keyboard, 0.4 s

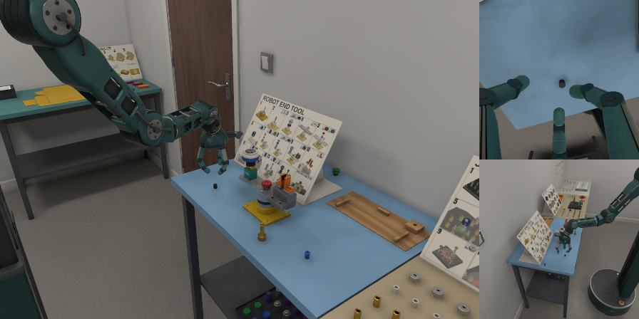R -97 602 1168, -1 100 -1, -28 -1 -96, 56, tips 0 -56 152, 22 13 152, -22 13 153. Base. Camera 1529, -1 44 90, 100 2 0

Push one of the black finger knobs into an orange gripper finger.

> a1 f22 w1
